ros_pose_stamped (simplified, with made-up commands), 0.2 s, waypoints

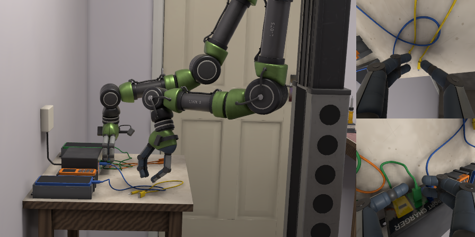R 559 -132 855, -1 50 -87, 1 87 50, 22, tips 0 -21 129, 12 18 131, -12 19 130. L 415 94 880, 34 0 -94, -81 51 -29, 17, tips 0 18 146, 12 -16 146, -12 -16 147. Base. Camera 393 1727 1347, -4 -98 -17, -100 3 3
right_pose: {position: {x: 0.5593, y: -0.1315, z: 0.8552}, orientation: {x: -0.003, y: -0.966, z: -0.258, w: 0.006}}
right_gripper: {position: 0.0223}
right_thumb: {thumb_x: 0.0000, thumb_y: -0.0208, thumb_z: 0.1294}
right_index: {index_x: 0.0115, index_y: 0.0184, index_z: 0.1307}
right_middle: {middle_x: -0.0115, middle_y: 0.0188, middle_z: 0.1304}
left_pose: {position: {x: 0.4148, y: 0.0944, z: 0.8802}, orientation: {x: -0.489, y: 0.855, z: -0.085, w: 0.148}}
left_gripper: {position: 0.0168}
left_thumb: {thumb_x: 0.0000, thumb_y: 0.0176, thumb_z: 0.1456}
left_index: {index_x: 0.0115, index_y: -0.0163, index_z: 0.1465}
left_middle: {middle_x: -0.0115, middle_y: -0.0163, middle_z: 0.1467}
base: {forward: 0.0000, left: 0.0000, turn_left: 0.000}

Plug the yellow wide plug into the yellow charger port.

right_pose: {position: {x: 0.5556, y: -0.1376, z: 0.8650}, orientation: {x: -0.003, y: -0.966, z: -0.258, w: 0.006}}
right_gripper: {position: 0.0221}
right_thumb: {thumb_x: 0.0000, thumb_y: -0.0202, thumb_z: 0.1295}
right_index: {index_x: 0.0115, index_y: 0.0186, index_z: 0.1306}
right_middle: {middle_x: -0.0115, middle_y: 0.0186, middle_z: 0.1309}
left_pose: {position: {x: 0.4150, y: 0.0944, z: 0.8801}, orientation: {x: -0.489, y: 0.855, z: -0.085, w: 0.148}}
left_gripper: {position: 0.0164}
left_thumb: {thumb_x: 0.0000, thumb_y: 0.0172, thumb_z: 0.1455}
left_index: {index_x: 0.0115, index_y: -0.0164, index_z: 0.1464}
left_middle: {middle_x: -0.0115, middle_y: -0.0164, middle_z: 0.1467}
base: {forward: -0.0002, left: 0.0000, turn_left: 0.000}
